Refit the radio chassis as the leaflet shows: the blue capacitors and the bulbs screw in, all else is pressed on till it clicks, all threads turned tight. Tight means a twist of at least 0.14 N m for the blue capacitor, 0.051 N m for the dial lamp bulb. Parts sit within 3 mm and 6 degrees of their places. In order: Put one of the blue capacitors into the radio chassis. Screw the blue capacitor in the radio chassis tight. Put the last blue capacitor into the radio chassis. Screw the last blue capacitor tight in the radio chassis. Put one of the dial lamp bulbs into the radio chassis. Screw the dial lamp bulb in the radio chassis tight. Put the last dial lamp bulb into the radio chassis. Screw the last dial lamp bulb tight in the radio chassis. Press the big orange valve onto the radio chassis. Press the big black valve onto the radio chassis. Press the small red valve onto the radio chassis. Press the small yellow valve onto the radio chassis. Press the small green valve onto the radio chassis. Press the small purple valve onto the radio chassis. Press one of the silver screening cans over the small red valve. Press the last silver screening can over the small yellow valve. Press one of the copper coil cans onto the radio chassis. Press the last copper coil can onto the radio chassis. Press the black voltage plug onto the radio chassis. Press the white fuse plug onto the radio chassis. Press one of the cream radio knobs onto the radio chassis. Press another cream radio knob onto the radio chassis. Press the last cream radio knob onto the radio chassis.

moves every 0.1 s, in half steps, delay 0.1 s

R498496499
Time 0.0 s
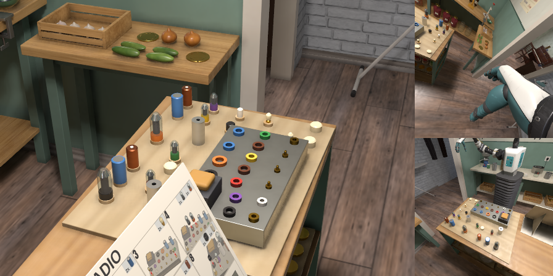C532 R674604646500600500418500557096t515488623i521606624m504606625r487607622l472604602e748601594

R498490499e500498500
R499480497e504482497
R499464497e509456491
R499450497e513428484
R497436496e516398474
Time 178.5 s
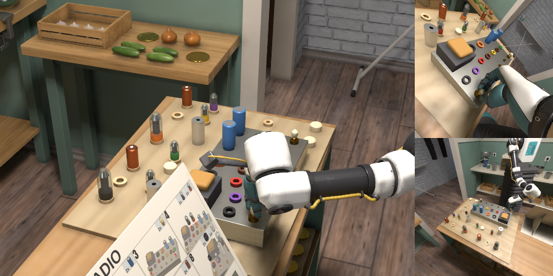C532 R524691501500600500504500600010t507533624i524558625m506560625r490543555l478542550e603649484

Rt506497500r500498507l501498506
Rt503500500l500499503
R503490499r500500502
R500480500500498500500t500495500i500506500m500507500r500500502l500500502
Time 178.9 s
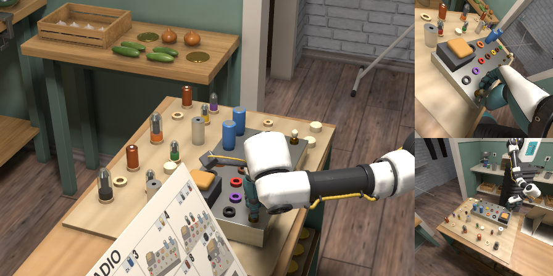C532 R524691501500600500505500600020t514529624i524564625m506564625r490541562l478540556e603649484

R497466505500492500500t500489500i500511500m500511500r500500502
R491456513500482500500
R484452526500470500500r500500502l501500502
R475456535500456500500
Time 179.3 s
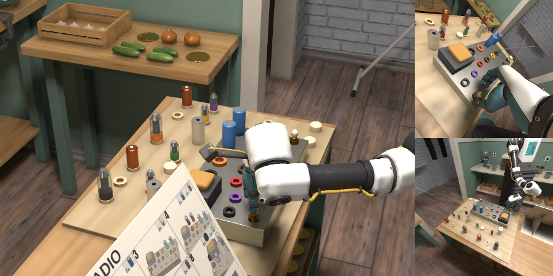C532 R523686503500600500499500600037t514521624i524573625m506573625r490541564l478539558e603649484

R471466543500446500500r500499501
R465474550500438500500
R464480553500434500500
R464486553500434500500
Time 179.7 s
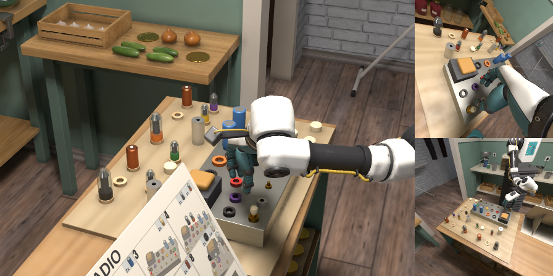C532 R517680511501600500466501594041t514518624i524575625m506575625r490540566l479539559e604651492

R464492553501432503500
R464496553501432503500
R463498555499432502500
R461498554499434502500
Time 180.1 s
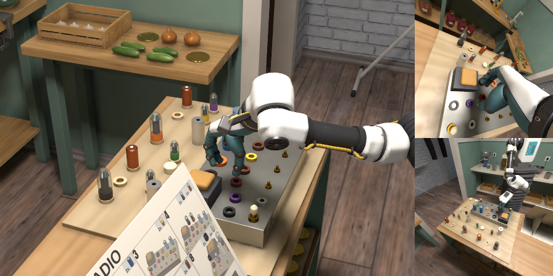C532 R509679523501600500424500565041t514518624i524575625m506575625r490540566l479539560e604652510

R463500555499434502500
R464502553500434500500
R464502553500434500500
R464504551499434502500
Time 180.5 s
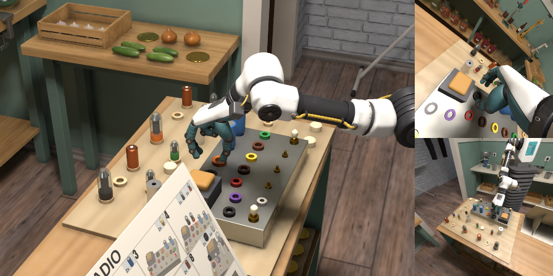C532 R502679532501600500405501531041t514518624i524575625m506575625r490540566l479539560e603649522

R466504548499440502500
R471504543499448502500
R475504535499456502500
R484506528499464502500
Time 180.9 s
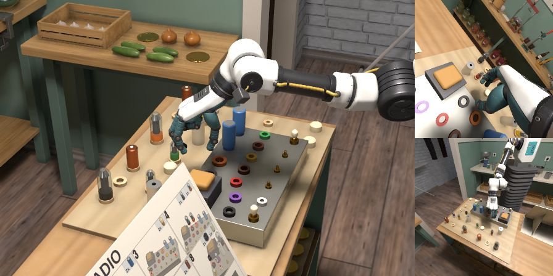C532 R494681543501600500401501487041t514518624i524575625m506575625r490540566l479539560e595638533

R489506517499476502500
R495504511500486500500
R498502504500492500500
hold
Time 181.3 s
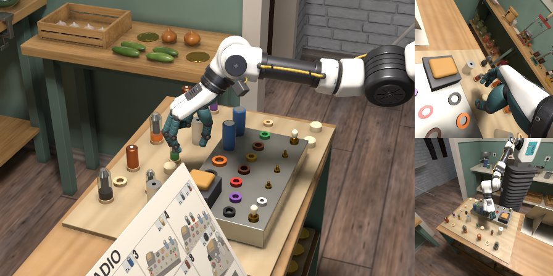C532 R491683547500600500404500472041t514518624i524575625m506575625r490540566l479539560e591634534

hold
hold
B502499499
B508496494
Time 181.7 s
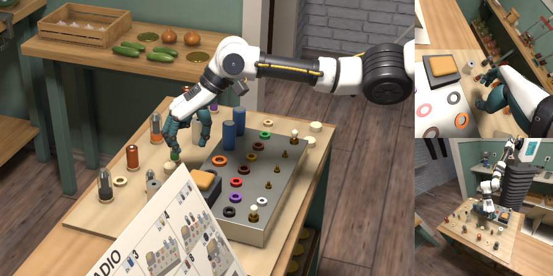C532 R491683547500600500404500471041t514518624i524575625m506575625r490540566l479539560e591633534

B518491488
B527486481
B534481476
B540478472
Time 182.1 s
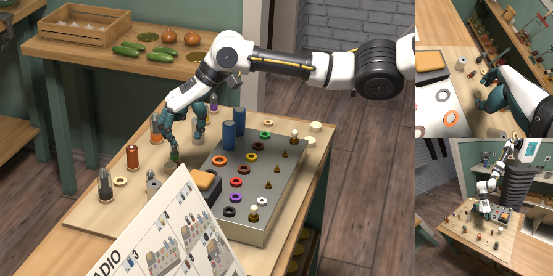C532 R485683558500600500403500476041t514518624i524575625m506575625r490540566l479539560e583633540

B543476470
B544476469
B543476470
B540478472
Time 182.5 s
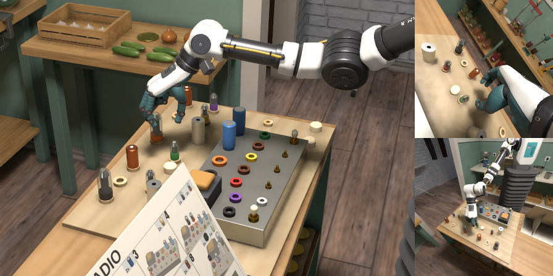C532 R475683577500600500401500483041t514518624i524575625m506575625r490540566l479539560e574633550

B534481476
B527485481
B519490487
B510495493
